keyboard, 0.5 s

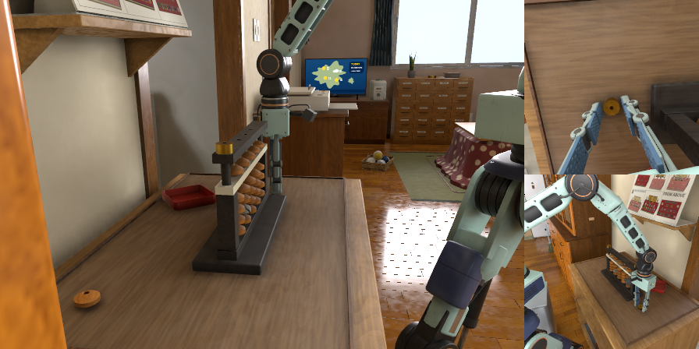R 27 305 1000, 0 100 0, 3 0 -100, 37. Base. Camera 339, 0 27 96, 100 2 0

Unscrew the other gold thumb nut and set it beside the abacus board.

> d13 r51 s6 e8
